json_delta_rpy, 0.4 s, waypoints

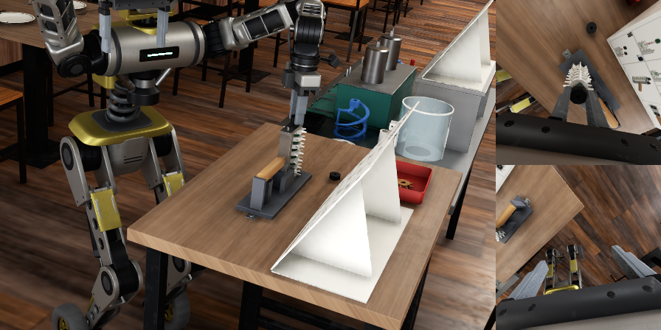R 445 -260 365, 0 0 -100, 0 -100 0, 110. L 506 145 169, 0 0 -100, 93 -36 0, 26. Base. Camera 1616 -908 741, -70 58 -42, 60 79 10

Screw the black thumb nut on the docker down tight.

{"right": {"position": {"x": -0.1, "y": 0.0, "z": 0.0}}, "left": {"position": {"x": -0.2, "y": 0.0, "z": -0.1}, "rotation": {"roll": 0.3, "pitch": -0.5, "yaw": -49.6}, "grip": 0.12}, "base": {"forward": 0.2, "left": -0.2, "turn_left": 0.0}}
